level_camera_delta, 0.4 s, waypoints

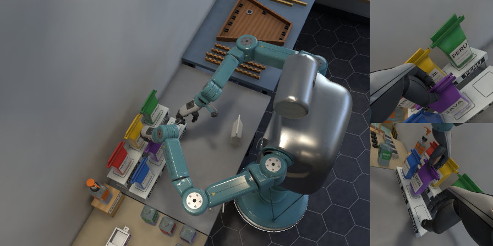R -73 1439 740, -2 100 -6, -99 -3 -11, 28, tips 15 26 124, 21 69 126, 5 68 125. L -229 1405 634, 0 100 1, 90 1 -45, 11, tips 15 -35 124, 21 -60 125, 4 -61 125. Base. Camera 1641, -6 89 45, 100 6 0

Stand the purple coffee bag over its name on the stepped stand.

R500500500500500500499t500500500i500501500m500500500 L500505500500500500489t502481493i500511496m500506498 B500500500
